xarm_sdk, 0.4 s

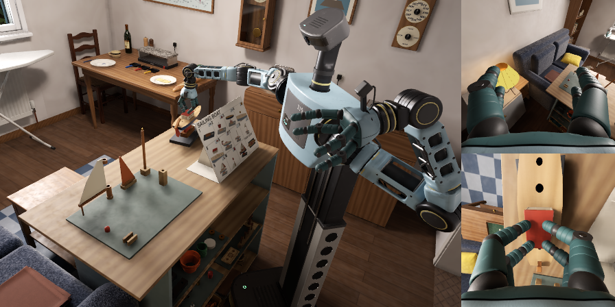R 381 -700 164, 5 -4 -100, -83 56 -7, 16, tips 19 -18 129, 19 14 128, -19 14 129, -19 -14 128. L 306 407 618, 94 -10 -33, -9 -100 2, 112, tips 19 66 131, 19 -66 131, -19 -66 131, -19 66 131. Base. Camera 620 893 924, -26 -80 -54, -96 25 8
right.set_servo_cartesian([380.7, -699.8, 164.3, -176.3, -0.1, -124.1])
right.set_gripper_position(120)
right.move_thumb(19.0, -18.0, 129.4)
right.move_index(18.6, 13.9, 128.5)
right.move_middle(-18.6, 13.9, 128.5)
right.move_ring(-18.6, -13.8, 128.5)
left.set_servo_cartesian([306.3, 406.9, 617.8, 175.8, -70.9, -1.4])
left.set_gripper_position(850)
left.move_thumb(18.6, 66.1, 131.0)
left.move_index(18.6, -66.1, 131.0)
left.move_middle(-18.6, -66.1, 131.0)
left.move_ring(-18.6, 66.1, 131.0)
base.move(0.0, 0.0, 0.0)

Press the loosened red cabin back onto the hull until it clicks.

right.set_servo_cartesian([380.3, -699.5, 164.6, -176.3, -0.1, -124.1])
right.set_gripper_position(73)
right.move_thumb(19.0, -13.2, 131.6)
right.move_index(18.6, 11.1, 131.2)
right.move_middle(-18.6, 11.1, 131.2)
right.move_ring(-18.6, -11.0, 131.2)
left.set_servo_cartesian([306.3, 407.0, 617.8, 176.0, -71.0, -1.6])
base.move(-0.1, -0.1, 0.0)
